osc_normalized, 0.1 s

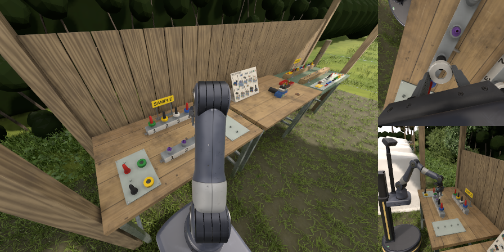R 499 -282 1034, -1 0 -100, 72 69 0, 55. Base. Camera 11 107 1579, 62 -41 -67, -55 -84 0

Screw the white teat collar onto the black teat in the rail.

[0.002, -0.001, -0.023, 0.000, 0.000, 0.000, 0.16, 0.000, 0.000, 0.000]
